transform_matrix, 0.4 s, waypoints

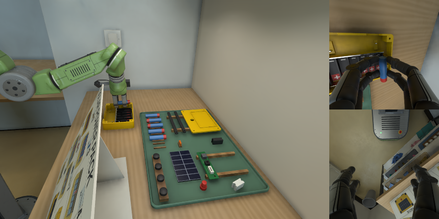R 378 -91 962, 0 0 -100, 0 100 0, 126, tips 18 -74 147, 18 74 147, -18 74 147, -18 -74 147. L 265 572 860, -27 33 -91, -62 66 42, 13, tips 19 11 148, 18 -18 147, -18 -16 146, -18 13 146. Base. Camera 815 51 1237, -45 75 -49, 84 54 5
right matrix: -1.000 0.000 -0.002 0.378 0.000 1.000 -0.001 -0.091 0.002 -0.001 -1.000 0.962; gripper: 0.126; thumb: 0.018 -0.074 0.147; index: 0.018 0.074 0.147; middle: -0.018 0.074 0.147; ring: -0.018 -0.074 0.147
left matrix: -0.736 -0.621 -0.268 0.265 -0.676 0.661 0.326 0.572 -0.025 0.422 -0.906 0.860; gripper: 0.013; thumb: 0.019 0.011 0.148; index: 0.018 -0.018 0.147; middle: -0.018 -0.016 0.146; ring: -0.018 0.013 0.146
base: 0.000 0.000 0.000

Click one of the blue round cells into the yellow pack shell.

right matrix: -1.000 0.000 -0.001 0.378 0.000 1.000 0.000 -0.091 0.001 0.000 -1.000 0.962
left matrix: -0.769 -0.576 -0.277 0.264 -0.639 0.702 0.315 0.576 0.013 0.419 -0.908 0.841; gripper: 0.000; thumb: 0.018 -0.003 0.141; index: 0.018 0.002 0.140; middle: -0.018 -0.002 0.140; ring: -0.018 0.003 0.143
